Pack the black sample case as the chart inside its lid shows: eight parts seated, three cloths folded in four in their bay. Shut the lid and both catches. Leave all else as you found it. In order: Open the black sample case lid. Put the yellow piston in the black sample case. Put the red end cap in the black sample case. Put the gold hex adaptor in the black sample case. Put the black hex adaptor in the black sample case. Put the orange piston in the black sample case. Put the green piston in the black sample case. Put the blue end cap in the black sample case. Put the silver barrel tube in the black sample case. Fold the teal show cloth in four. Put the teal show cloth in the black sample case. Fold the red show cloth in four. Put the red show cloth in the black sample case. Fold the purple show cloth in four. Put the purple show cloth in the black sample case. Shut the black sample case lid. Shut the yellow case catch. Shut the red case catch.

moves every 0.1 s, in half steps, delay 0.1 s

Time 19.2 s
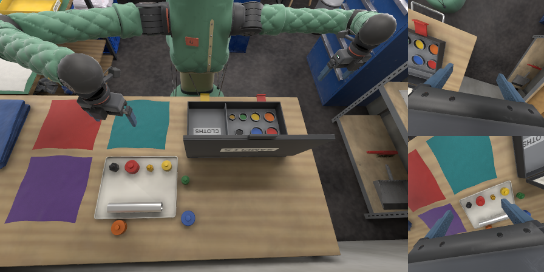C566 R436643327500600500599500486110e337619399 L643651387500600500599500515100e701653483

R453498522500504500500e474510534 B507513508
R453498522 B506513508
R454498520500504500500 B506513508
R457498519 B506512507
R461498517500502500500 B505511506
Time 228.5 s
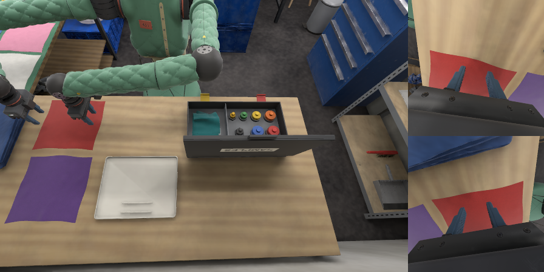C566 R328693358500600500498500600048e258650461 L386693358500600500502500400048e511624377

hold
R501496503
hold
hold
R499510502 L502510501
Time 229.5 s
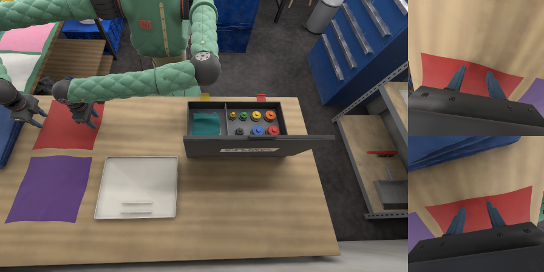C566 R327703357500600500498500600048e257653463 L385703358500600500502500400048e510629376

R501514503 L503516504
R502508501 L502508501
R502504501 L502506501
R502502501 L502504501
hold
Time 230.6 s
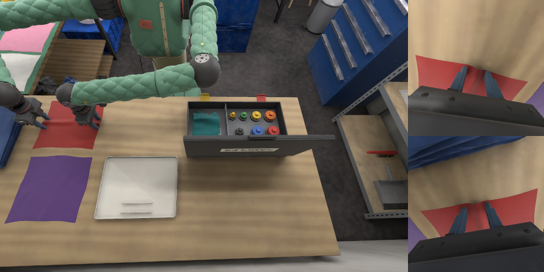C566 R327706358500600500498500600032e257654463 L385706358500600500502500400034e509631376

R501500503500500500492 L503502502500500500492
hold
R502500501500500500492 L503502504500500500492
hold
R503500504500500500493 L502502501500500500492
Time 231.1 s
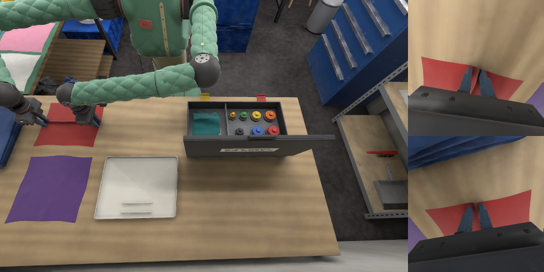C566 R327706358500600500498500600016e257654463 L385706358500600500502500400018e509631376

hold
R502500501500500500497 L501502503500500500496
R502500501
R502500501500500500497 L503502504500500500497
hold
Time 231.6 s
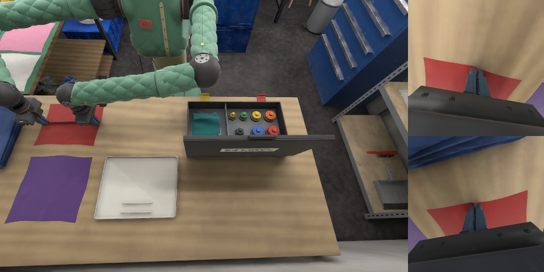C566 R327706358500600500498500600002e257654463 L385706358500600500502500400002e509631376

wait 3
R501488503 L503490504
R502472501 L503474504500502500500
R502446501 L501448503
R503426502 L503428504e494470506
R503416504e505480487 L503416504e493464508
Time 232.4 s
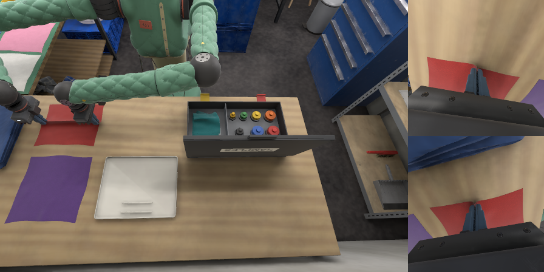C566 R327702357501600500498500600002e257653463 L385702358500600500501500400002e510629376

R501412503 L503412502e491462509
R502412501 L502414501
R505418498 L504418500
R520426493 L519426495500498500500
R539440488499500502500 L539438488e526478508
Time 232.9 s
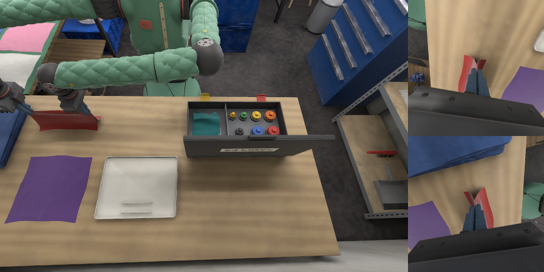C566 R327680357501600500498500600002e258648461 L386681359500600500501500400002e511618379

R561464481 L561466481e541492505
R575484478497500501500 L575486478498500499500e555504504
R582498473 L582498473e560510504
R582500473 L581498474498500499500
R581498474498500499500e534494436 L581498474497500498500
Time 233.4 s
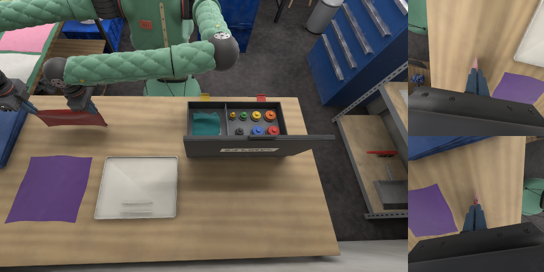C566 R342672352500600498498502600002e264644448 L401673353500600499502499400002e524614381

R578498475496500500500e534494439 L578498475
R578496475e537494438 L579498473497500501500
R581498474e542498434 L578498475497500501500
R582498473497500501500e548496431 L581500474
R581498474e549496433 L581496474498500499500
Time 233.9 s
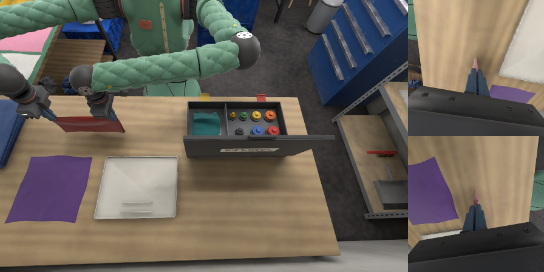C566 R363673345500600497498503600002e273642432 L421673346500600497502497400002e542615384

R581498474496500500500e550496436 L582498473496500500500
R578498475 L579498473
R579498473 L581498474
R581498474498500499500 L581500474498500499500e550516517
R581498474496500500500 L579500473e551514519
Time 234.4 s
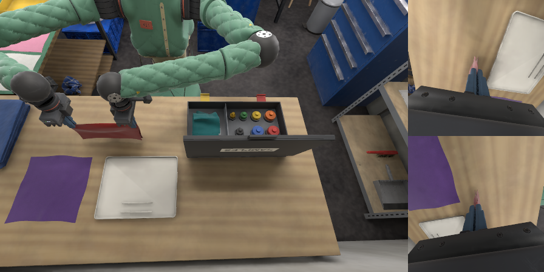C566 R383673337500600495498505600002e286640417 L442673339500600494502494400002e559618390

R578498475 L578498475496500500500e547514519
R578498475 L578496475e547518519
R575496476498500499500 L575496476e542514519
R565498479 L565498479498500499500
R550498485496500500500 L550498485
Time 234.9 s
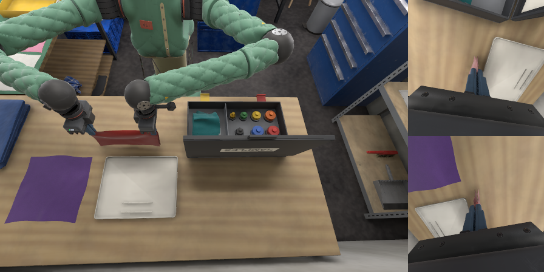C566 R404673330500600493498507600002e300638403 L462674331500600492502492400002e573619396

R535498490 L535498490
R522496494 L522498494
R510496499 L510496499
hold
hold
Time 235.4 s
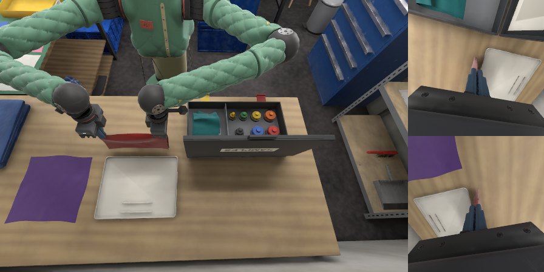C566 R412673327500600491498509600002e306638399 L471674329501600492502492400002e578621399

hold
hold
hold
R499498502 L499498502
hold
